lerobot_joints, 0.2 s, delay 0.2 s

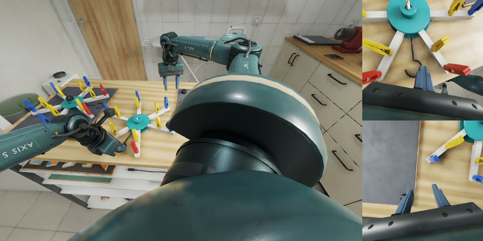R joints 69 89 -70 79 -90 89 -141, 371 -607 90, 1 1 -100, 75 66 1, 47. L joints 98 -21 -120 64 -54 44 149, 392 -243 21, -7 -39 -92, -98 19 -1, 0. Torso joints 408. Base. Head -65 45. Camera 64 -73 458, 30 -64 -70, -90 -43 0
{"right_j1.pos": 69.3, "right_j2.pos": 88.6, "right_j3.pos": -69.6, "right_j4.pos": 79.0, "right_j5.pos": -90.0, "right_j6.pos": 89.1, "right_j7.pos": -140.8, "right_grip.pos": 43, "left_j1.pos": 98.2, "left_j2.pos": -21.0, "left_j3.pos": -120.0, "left_j4.pos": 64.3, "left_j5.pos": -54.5, "left_j6.pos": 43.6, "left_j7.pos": 149.4, "left_grip.pos": 0, "t1.pos": 407.6, "forward.pos": 0.0, "left.pos": 0.0, "turn_left.pos": 0.0, "pan.pos": -64.6, "tilt.pos": 44.8}

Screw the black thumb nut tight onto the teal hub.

{"right_j1.pos": 66.7, "right_j2.pos": 84.8, "right_j3.pos": -69.3, "right_j4.pos": 56.0, "right_j5.pos": -90.1, "right_j6.pos": 86.3, "right_j7.pos": -149.4, "right_grip.pos": 43, "left_j1.pos": 97.7, "left_j2.pos": -21.2, "left_j3.pos": -120.3, "left_j4.pos": 63.9, "left_j5.pos": -54.6, "left_j6.pos": 43.6, "left_j7.pos": 149.3, "left_grip.pos": 0, "t1.pos": 407.4, "forward.pos": 0.0, "left.pos": 0.0, "turn_left.pos": 0.0, "pan.pos": -64.6, "tilt.pos": 44.8}
